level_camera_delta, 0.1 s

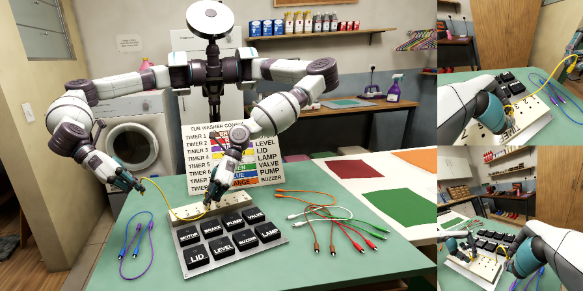R -279 365 656, 54 78 30, 49 0 -87, 0, tips 23 46 153, 26 72 155, 9 55 78. L -72 471 726, -56 83 0, -10 -6 99, 0, tips 18 -44 153, 24 -69 155, 9 -56 79. Base. Camera 536, -2 35 94, 100 7 0

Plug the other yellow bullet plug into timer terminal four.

R500500499500500500501t504519493i502481493m500500500 L500503500500500500500t506474490i505526489m500500500 B500500500
